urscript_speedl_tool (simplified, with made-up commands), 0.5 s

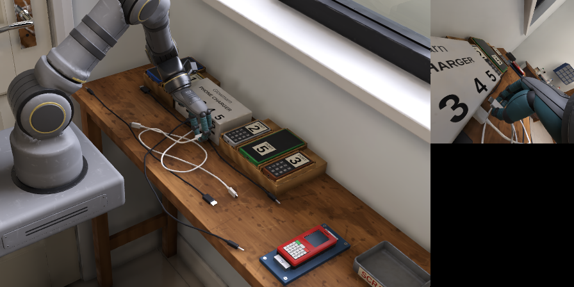R 8 855 1173, 12 99 -12, 62 -17 -77, 11, tips 13 27 104, 18 51 106, 3 51 105. Base. Camera 1689, 3 60 80, 100 -5 0

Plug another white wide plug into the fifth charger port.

speedl(in_tool([0.009, 0.002, 0.001, -0.01, 0.01, 0.00]), a=5)
rq_move(255)
set_thumb([-0.002, -0.008, 0.004])
set_index([0.000, 0.004, 0.002])
set_middle([0.001, 0.002, 0.002])
set_base([0.000, 0.000, 0.000])
